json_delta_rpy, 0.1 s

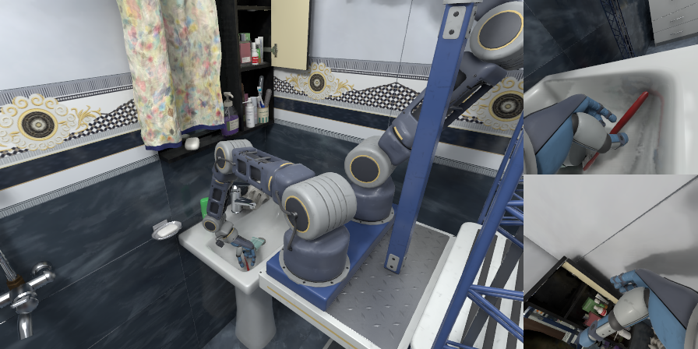R 446 -339 1690, 93 36 -1, 34 -90 -25, 81, tips 13 -10 103, 18 89 104, 3 90 105, -11 90 102. L 554 17 745, -28 21 -94, 61 79 0, 14, tips 13 -21 105, 13 -58 106, 6 -37 62, -9 -34 56. Camera -48 578 1572, 60 -65 -47, -75 -67 -2

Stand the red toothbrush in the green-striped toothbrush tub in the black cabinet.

{"left": {"position": {"x": 0.0, "y": 0.4, "z": -1.0}, "grip": 0.05, "index": {"index_x": 0.5, "index_y": 1.1, "index_z": 0.1}}}
